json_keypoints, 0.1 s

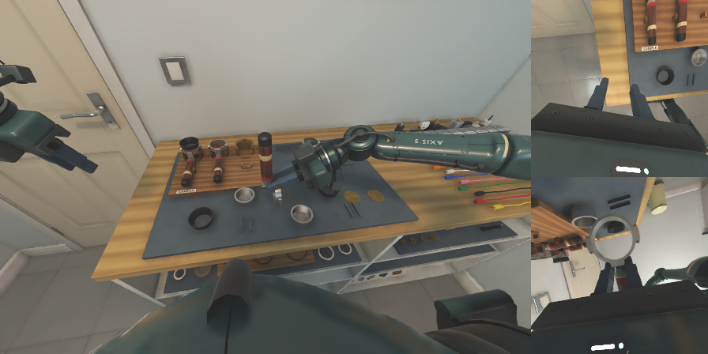R 401 -68 151, -1 90 -43, -100 -1 0, 20. L 429 321 228, 29 -10 -95, -31 -95 0, 39. Base. Camera 110 -10 457, 71 -10 -70, -14 -99 0
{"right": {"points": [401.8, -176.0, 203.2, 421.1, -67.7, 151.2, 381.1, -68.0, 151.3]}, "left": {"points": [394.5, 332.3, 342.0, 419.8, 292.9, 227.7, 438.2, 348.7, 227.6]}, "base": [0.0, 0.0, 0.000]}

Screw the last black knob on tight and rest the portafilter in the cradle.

{"right": {"points": [401.7, -177.4, 203.6, 411.0, -69.0, 152.0, 391.0, -69.1, 152.0]}, "left": {"points": [395.1, 330.9, 342.1, 420.3, 291.8, 227.6, 438.6, 347.6, 227.7]}, "base": [-0.1, 6.0, 0.015]}
